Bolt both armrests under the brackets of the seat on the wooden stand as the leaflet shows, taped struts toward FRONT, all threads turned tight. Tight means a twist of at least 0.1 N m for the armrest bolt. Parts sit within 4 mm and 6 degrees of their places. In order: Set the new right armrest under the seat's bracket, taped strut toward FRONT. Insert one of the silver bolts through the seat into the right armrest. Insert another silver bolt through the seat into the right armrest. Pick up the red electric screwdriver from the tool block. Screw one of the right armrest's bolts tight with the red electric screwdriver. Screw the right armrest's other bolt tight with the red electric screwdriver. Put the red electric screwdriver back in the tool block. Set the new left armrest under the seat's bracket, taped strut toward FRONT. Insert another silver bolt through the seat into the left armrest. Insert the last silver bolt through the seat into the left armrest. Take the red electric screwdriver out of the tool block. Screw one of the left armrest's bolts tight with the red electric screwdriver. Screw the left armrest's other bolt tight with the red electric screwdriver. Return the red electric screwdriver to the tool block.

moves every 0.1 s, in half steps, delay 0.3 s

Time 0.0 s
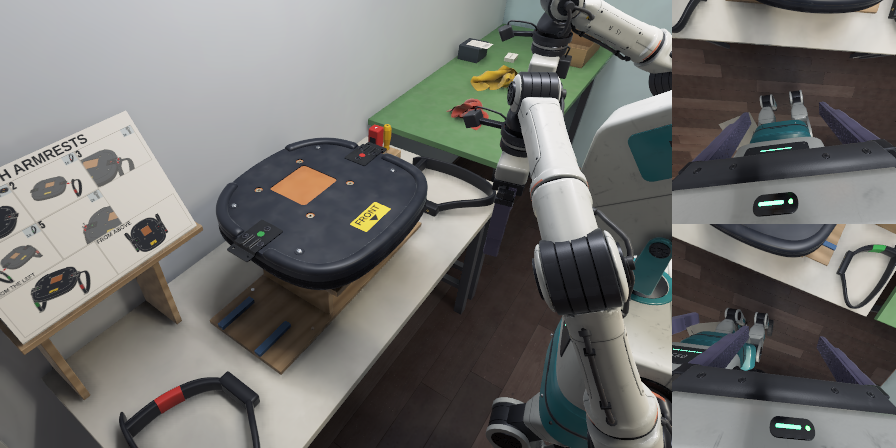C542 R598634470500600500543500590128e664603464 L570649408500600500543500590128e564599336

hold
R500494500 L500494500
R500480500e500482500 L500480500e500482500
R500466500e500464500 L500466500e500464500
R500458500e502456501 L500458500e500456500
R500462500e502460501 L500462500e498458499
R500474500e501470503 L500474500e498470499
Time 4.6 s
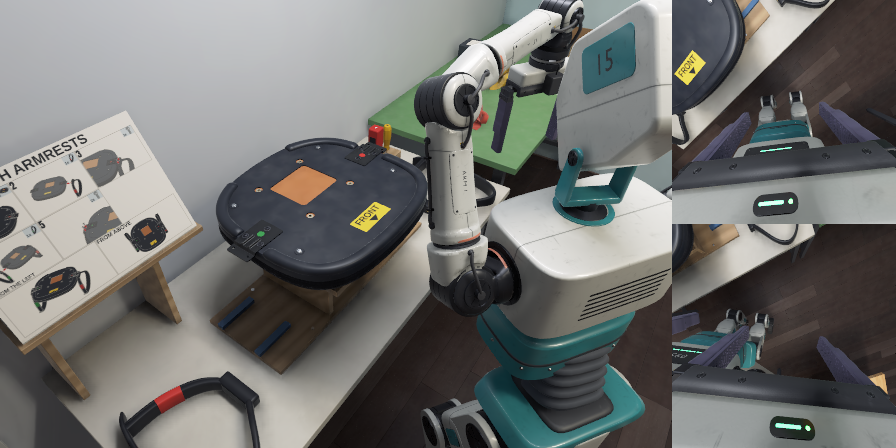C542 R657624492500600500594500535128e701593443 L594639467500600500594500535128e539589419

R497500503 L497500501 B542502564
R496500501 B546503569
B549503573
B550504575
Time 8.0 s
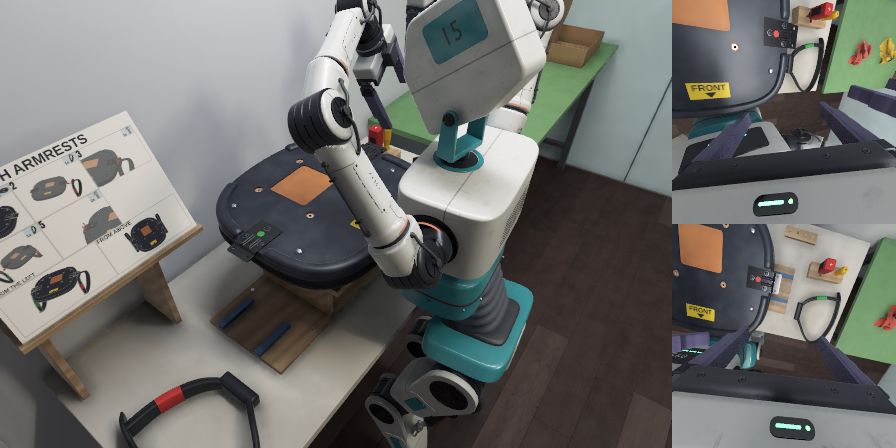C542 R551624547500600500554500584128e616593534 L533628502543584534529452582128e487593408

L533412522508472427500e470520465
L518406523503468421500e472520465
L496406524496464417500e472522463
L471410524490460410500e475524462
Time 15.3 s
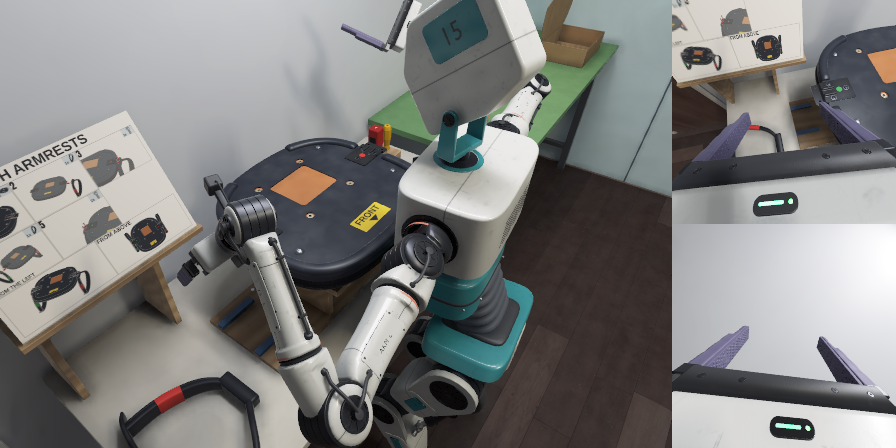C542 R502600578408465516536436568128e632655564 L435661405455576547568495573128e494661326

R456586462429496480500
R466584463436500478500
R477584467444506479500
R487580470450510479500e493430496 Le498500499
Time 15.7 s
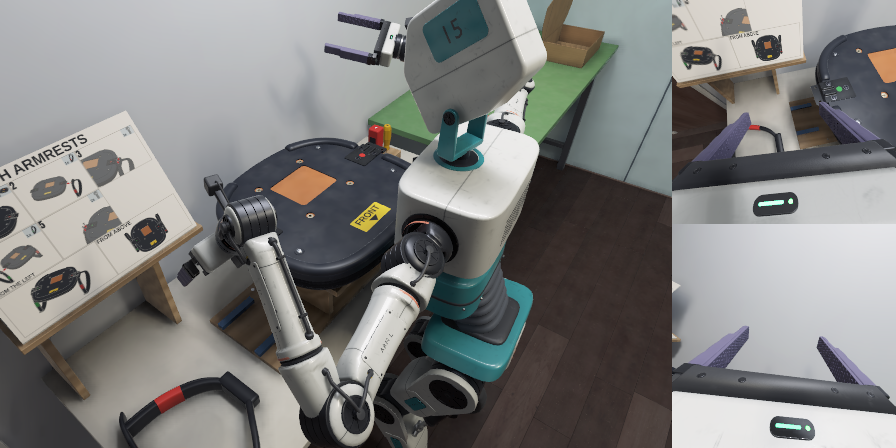C542 R490617570403490524525484595128e622655569 L435661405455576547568495573128e494660326

R496576475456512479500e503416491
R507580479453518476500e499418489
R516590484451524475500e494434492
R522578492459524478500e490452492
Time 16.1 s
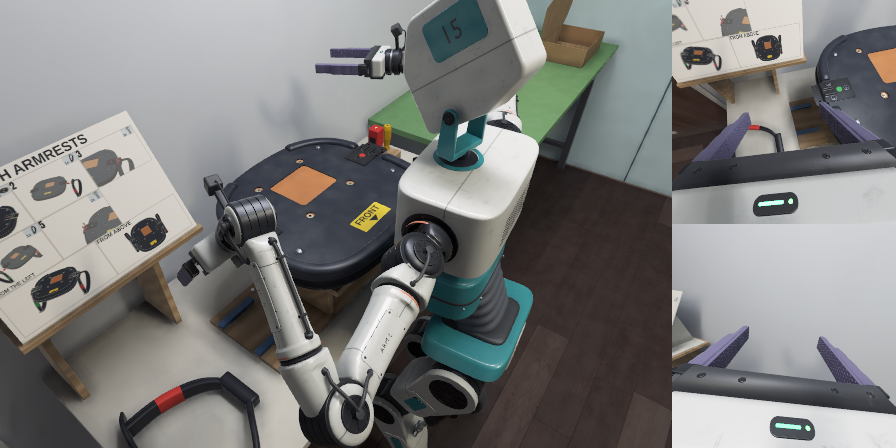C542 R486632563404510527528512595128e617650571 L435661405455576547568495573128e494660326

R518554496473518485500e489468494
R516542497483514488500e489478496
R515530499487512489500e489482496
R511522497490510492500e492484497
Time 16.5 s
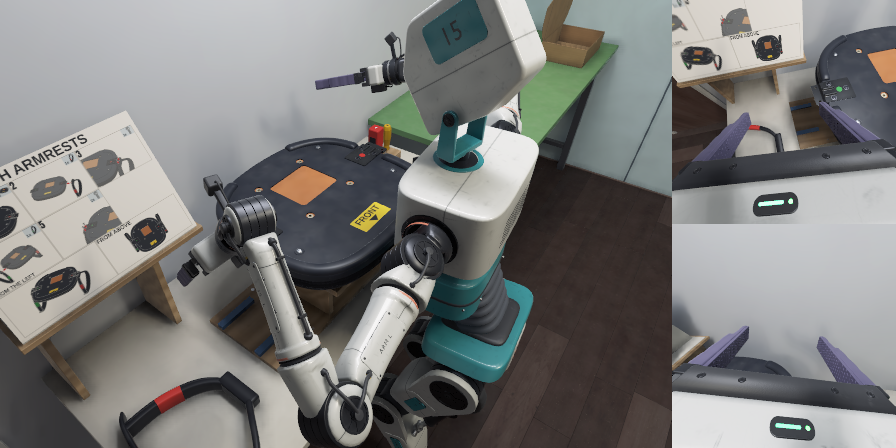C542 R489647561412532535545533583128e615640569 L435661405455576547568495573128e494661326

R509516499493508496500
R506508500
R502504501
hold
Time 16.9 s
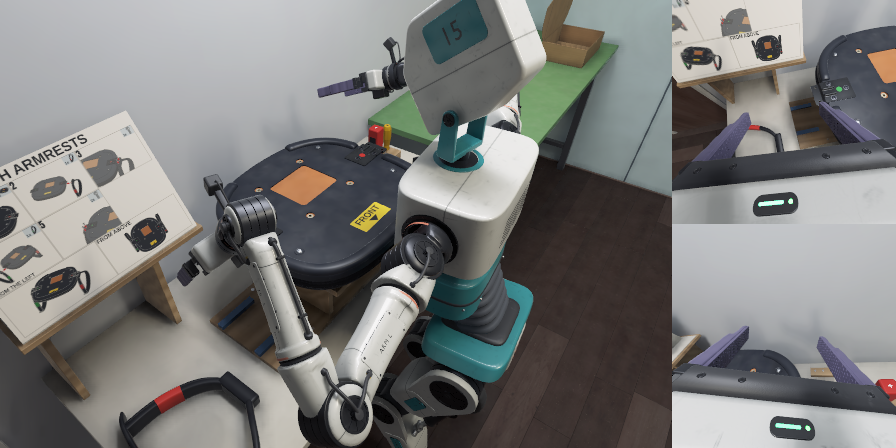C542 R492653561417539540554537576128e614637569 L435661405455576547568495573128e494661326

hold
hold
R508500488498502493495 L501518498498498499497
R519498475496504486483 L500540494495498496489
R531496458494508479500 L497568484492500493500
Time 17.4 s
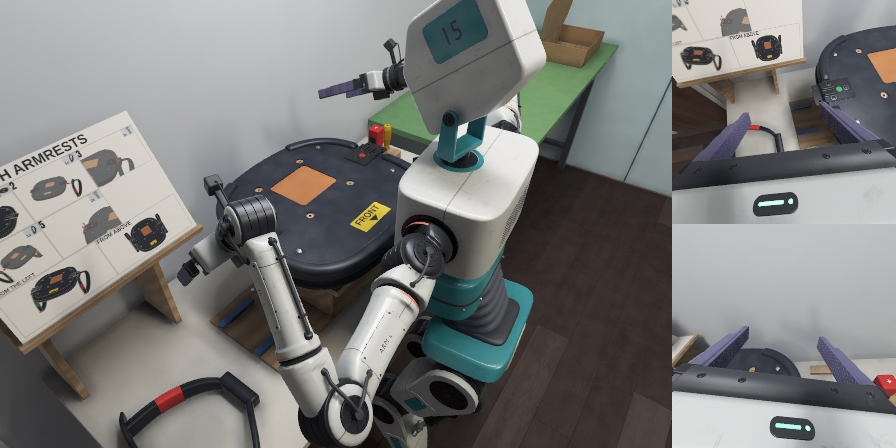C542 R492653561417540540554537576128e614637569 L435661405455576547568495573128e494661326

R542496444491510472471 L496590480490500492480
R546496437491512465500 L497602478490498492500
R549496436491512465478e460422468 L499604478488496492492e533516490
R551496435491510465500e464426463 L497604478488498492500
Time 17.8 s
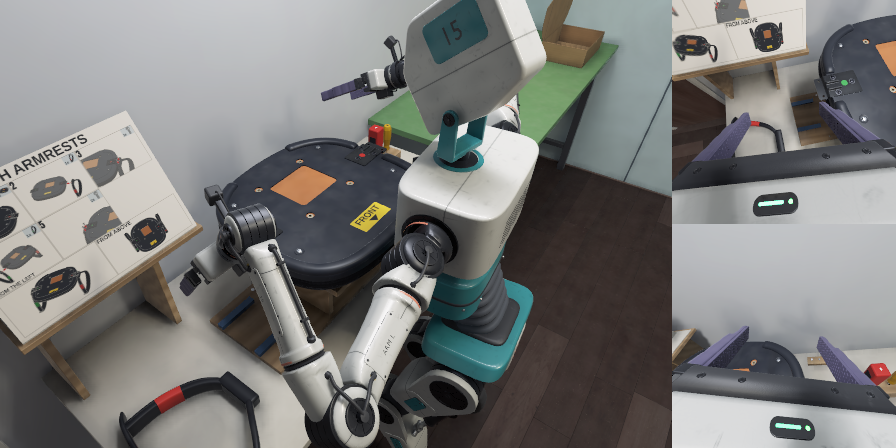C542 R497653554425551541561533572120e609628567 L434672403458580543568496574115e499663324

R553496436491510465487e463434460 L497602478488498492492
R554496434489512465500e461440459 L499604477488498492500
R552494433489512465490e460444457 L499602478488498492492
R549492436490510467500e463450458 L497602478488498492500
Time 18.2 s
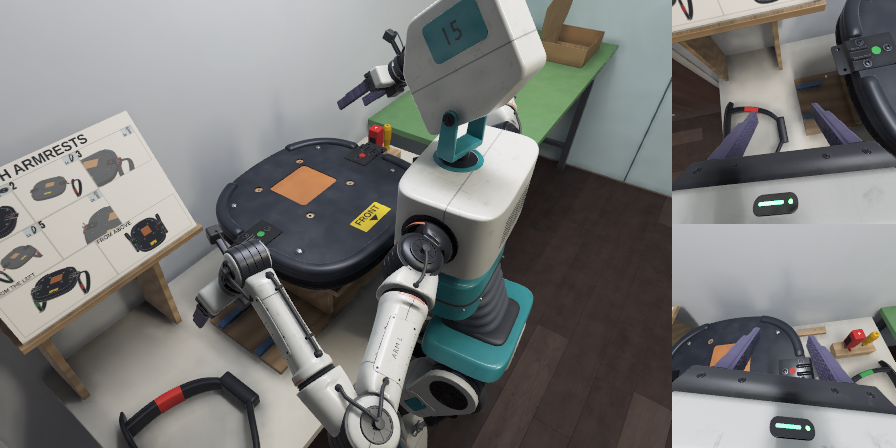C542 R508652540444571542574520564077e601613560 L433695398462586535566499575092e505665322

R544494443491510470496 L497602478488498492492
R533496458492508478500 L499596478488498492500
R519498475496504486500 L498586480489498494500
R510498489498502493500 L498562487493498496500
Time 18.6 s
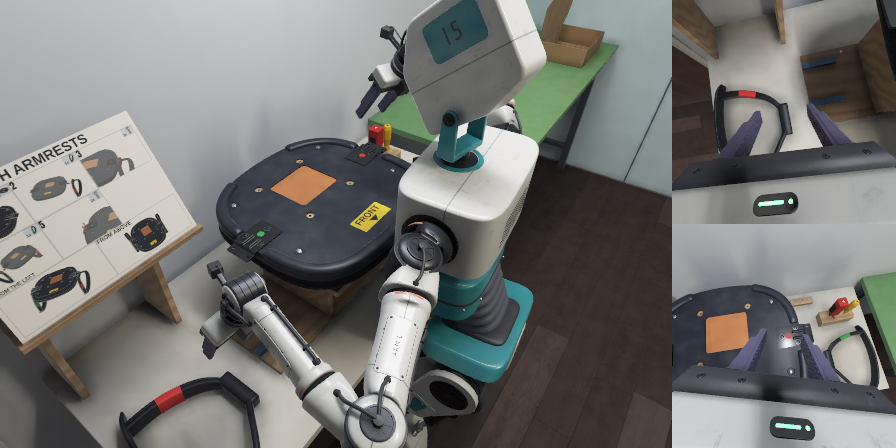C542 R518651527464584540581507558064e594604553 L433715394467590528565501576084e507664321

L499538491495498496500
L499518496
L500506500500500500497
L500500500500500500497
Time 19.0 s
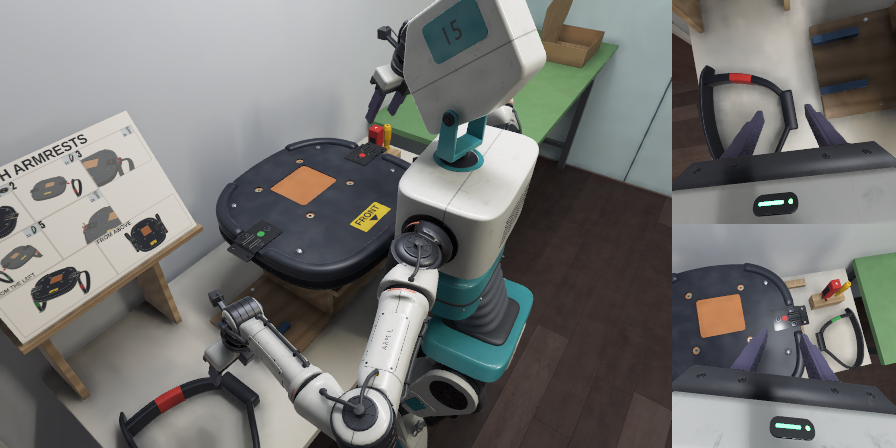C542 R523650520476589539584500554060e590600549 L432734390471594520565503576076e503662322

hold
hold
hold
hold
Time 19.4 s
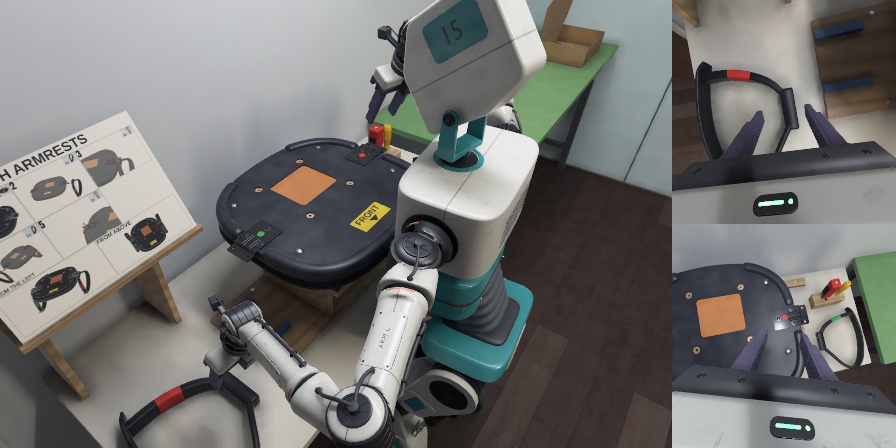C542 R523650520476589538584500554060e590600549 L432736389472594519564504577073e502661322

hold
L501522504500498500500e495508503
L499546508500496500500
L497564508500496500500
L498572506500496500497
L499566504
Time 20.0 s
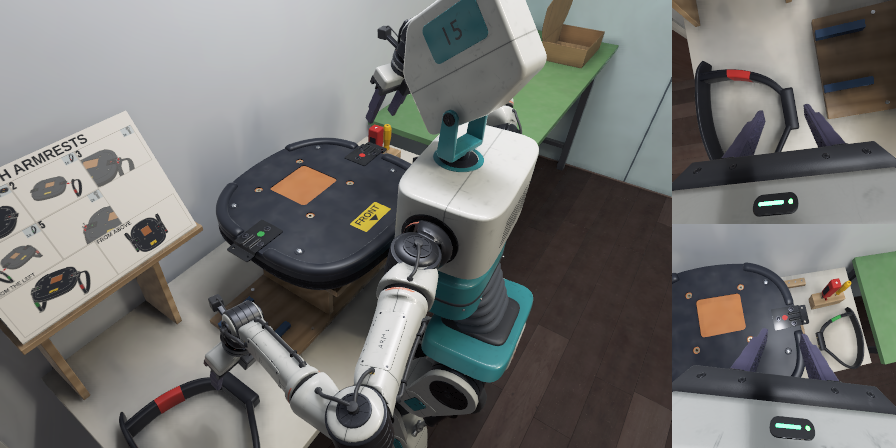C542 R523650520476589538584500554060e590600549 L432738390472594519564504577073e502662323

L499554502
L500544500499500502495
L500538500499500502497
L500528500
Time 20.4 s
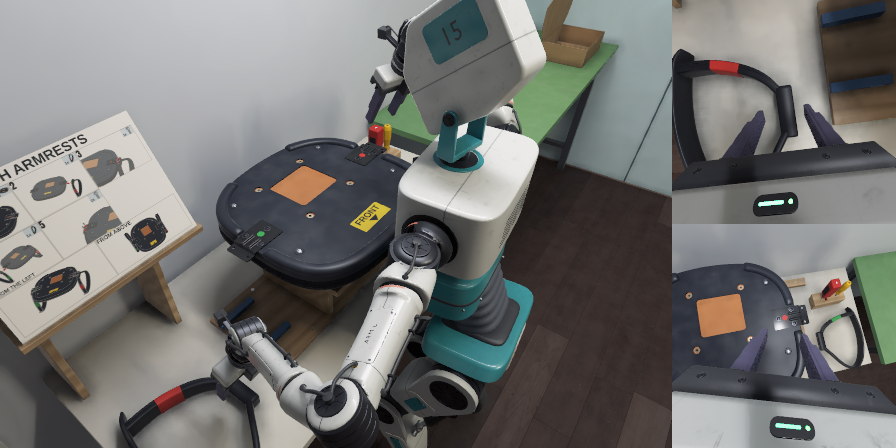C542 R523650520476589538584500554060e590600549 L432754391471594518562504579070e494661326

L500518500
L500508500
hold
hold
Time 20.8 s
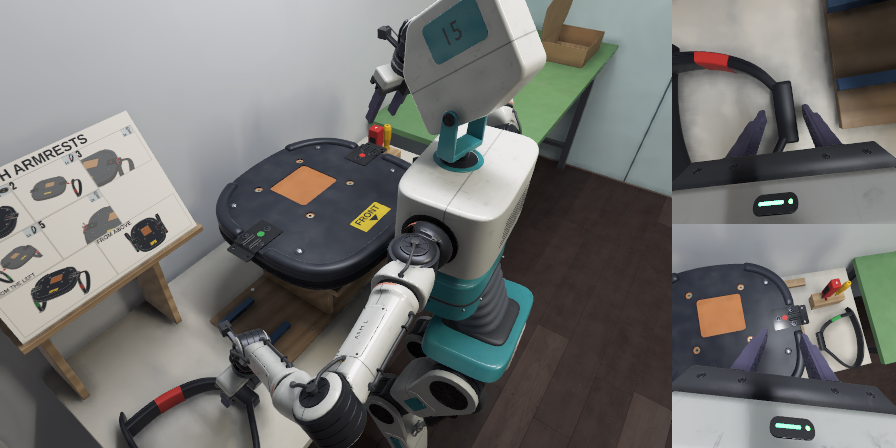C542 R523650520476589538584500554060e590600549 L432761391471594518562504579067e491660327

L500500500500500500460
L500500500500500500460
L500500500500500500460
L500500500500500500460
L500500500500500500460
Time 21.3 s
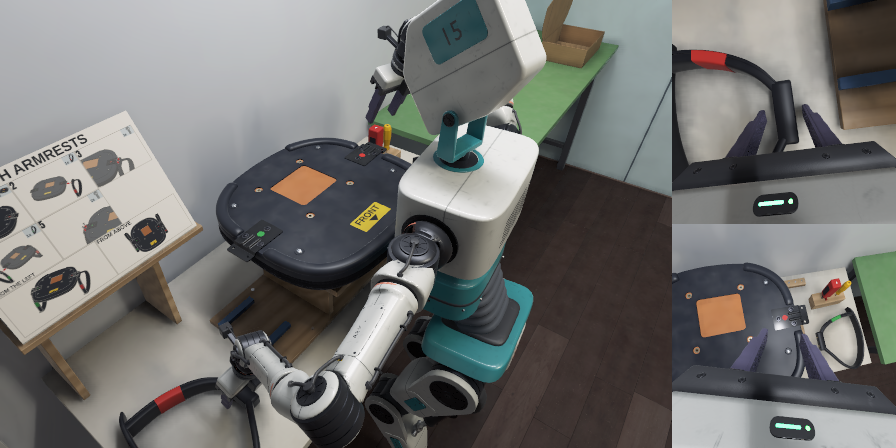C542 R523650520476589538584500554060e590600549 L432762391471594518562504579066e491660328

L501500498500500500490
L500500500500500500490
L500500500500500500490
hold
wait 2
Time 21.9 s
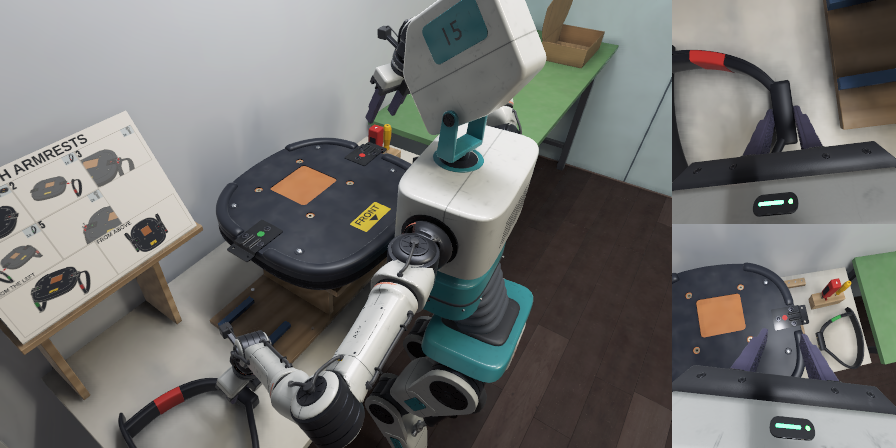C542 R523650520476589538584500554060e590600549 L432762391471594518562504579036e491660328

hold
L500474500
L502446501
R502500501 L506418502501504503500
L520400504501510503500
L533396509503514503500e563506477
L542400512506516502500e564512479
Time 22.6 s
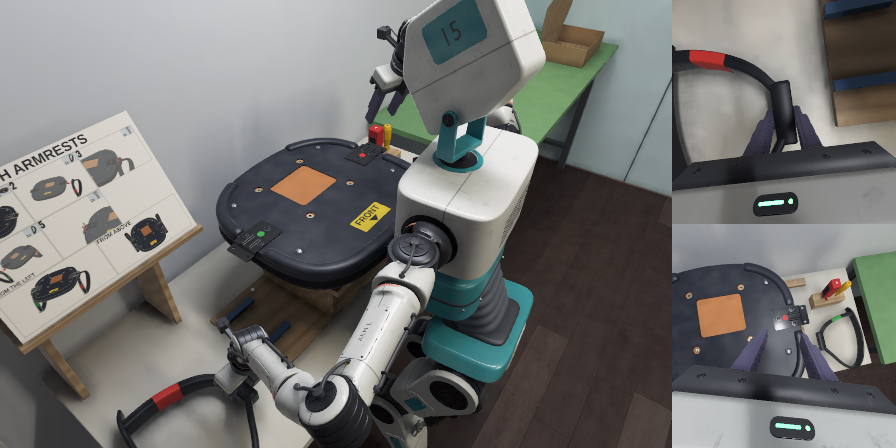C542 R523650520476589538584500554060e590600549 L433752391472594520562502578036e497660325

L547402511508518503500e559514486
L549402512508520503500e554514489
L549402512506520502500e543512491
L549402512506518502500e534514494
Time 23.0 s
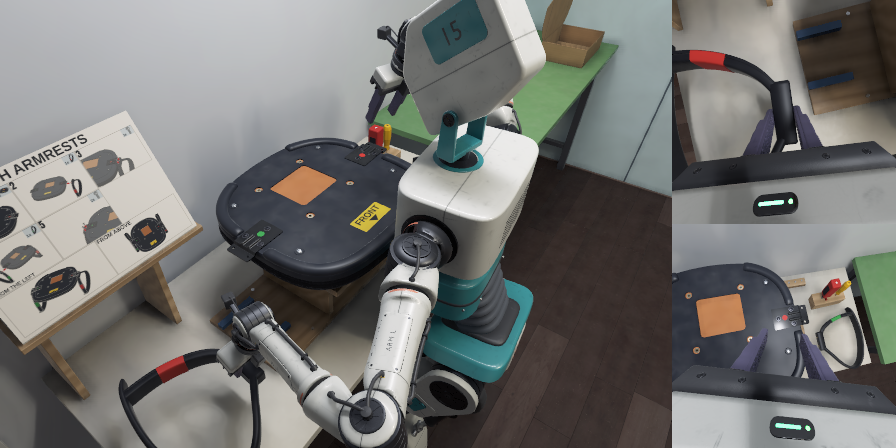C542 R523650520476589538584500554060e590600549 L442731393476593528571497570036e510662320

L550404515505520504500e522514499
L549406518505522504500e509512499
L548408527503524503500e485506501
L547412535501528503500e463502504
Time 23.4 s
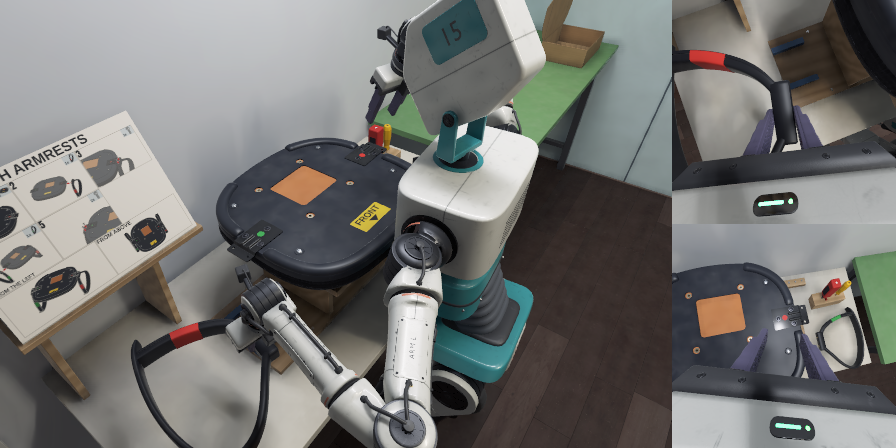C542 R523650520476589538584500554060e590600549 L453710396481591537580493559036e518665319

L549414544501532504500
L549416550498534506500
L549424556497536508500
L549430563498536506500
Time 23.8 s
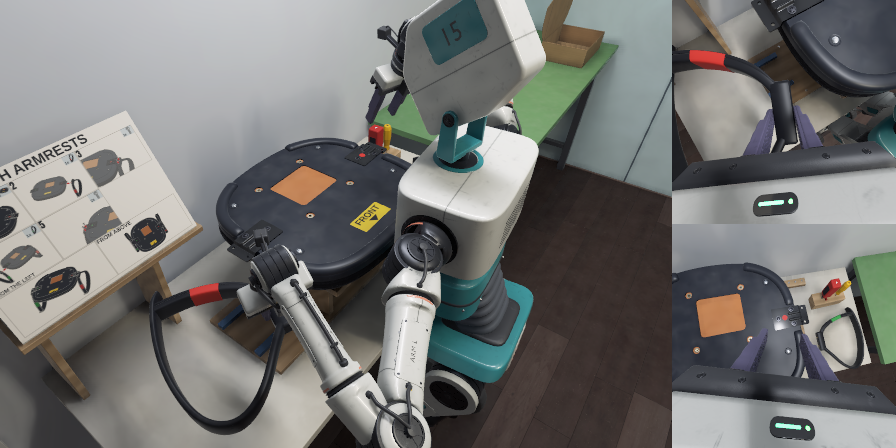C542 R523650520476589538584500554060e590600549 L464691403489590542591492541036e511665320

L551440568498536506500
L551454574498538506500
L555470582498538506500
L555484588498536506500
